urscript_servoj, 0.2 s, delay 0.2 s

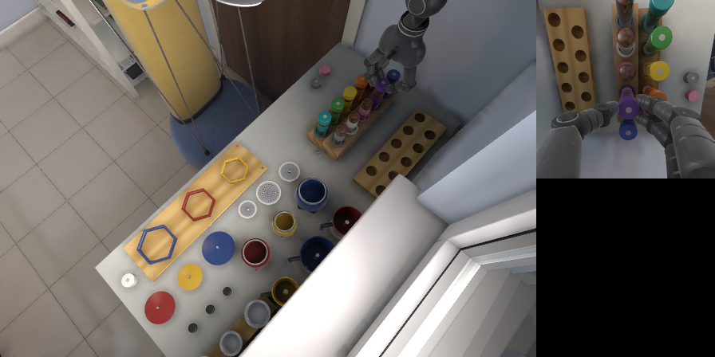R joints 101 5 -116 93 -65 9 6, 730 126 936, 0 -1 -100, -99 15 0, 23, tips 0 -21 175, 15 25 178, -15 25 177. Torso joints 771. Base. Camera 866 -471 1655, -26 24 -94, 76 65 -4
servoj([1.7618, 0.0908, -2.0171, 1.6260, -1.1420, 0.1597, 0.1029])
rq_move(216)
set_thumb([0.000, -0.021, 0.175])
set_index([0.015, 0.025, 0.178])
set_middle([-0.015, 0.025, 0.177])
set_torso([0.771])
set_base([0.000, 0.000, 0.0000])

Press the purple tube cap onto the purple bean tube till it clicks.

servoj([1.7482, 0.0885, -2.0231, 1.6185, -1.1356, 0.1484, 0.0990])
rq_move(241)
set_thumb([0.000, 0.015, 0.154])
set_index([0.015, -0.008, 0.164])
set_middle([-0.015, -0.006, 0.164])
set_base([0.000, 0.000, -0.0001])
